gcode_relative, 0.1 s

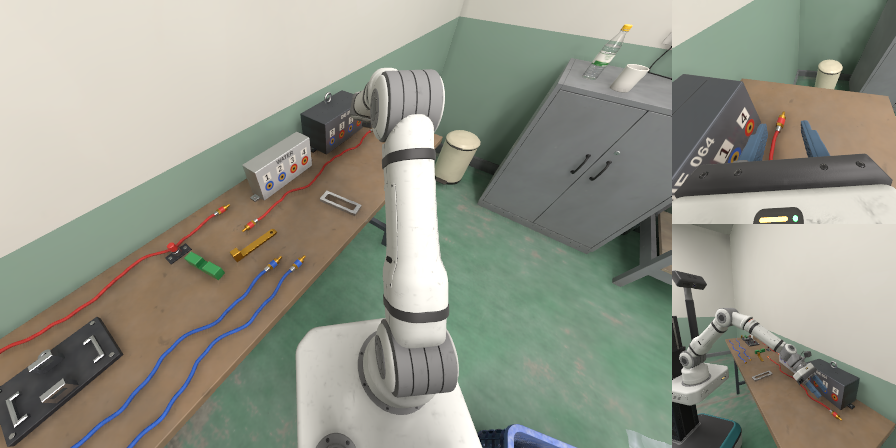R 854 -116 93, 73 -39 -56, -47 -88 0, 47. Base. Camera -2 140 561, 61 -8 -79, -13 -99 0

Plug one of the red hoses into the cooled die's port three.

G91 G1 X1.9 Y-0.6 Z-2.9 A0.0 B0.0 C0.0 S46.9
